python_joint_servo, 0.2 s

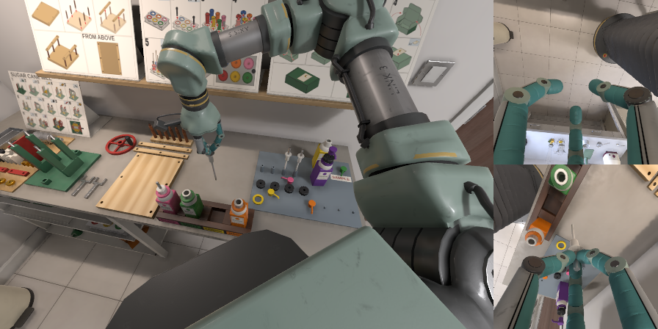R joints 113 24 -109 105 -103 94 -98, 475 -93 320, 6 -5 -100, 83 -56 7, 2, tips 0 -9 146, 8 5 146, -8 4 146. L joints 14 130 14 103 -93 134 -117, 269 426 584, 0 0 -100, 5 -100 0, 40, tips 0 28 146, 24 -14 146, -24 -14 146. Torso joints 460. Head -25 50. Camera 95 -31 691, 58 -28 -77, -43 -90 0
right.servo_j([1.978, 0.420, -1.901, 1.835, -1.805, 1.632, -1.706])
right.gripper.move(0.002)
right.move_thumb(0.000, -0.009, 0.146)
right.move_index(0.008, 0.005, 0.146)
right.move_middle(-0.008, 0.004, 0.146)
left.servo_j([0.243, 2.272, 0.247, 1.792, -1.622, 2.332, -2.046])
left.gripper.move(0.040)
left.move_thumb(0.000, 0.028, 0.146)
left.move_index(0.024, -0.014, 0.146)
left.move_middle(-0.024, -0.014, 0.146)
torso.move(0.460)
head.move(-0.443, 0.873)

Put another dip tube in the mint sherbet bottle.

right.servo_j([1.987, 0.275, -1.844, 1.755, -1.762, 1.663, -1.651])
right.gripper.move(0.003)
right.move_thumb(0.000, 0.004, 0.138)
right.move_index(-0.010, -0.006, 0.134)
right.move_middle(0.010, -0.006, 0.134)
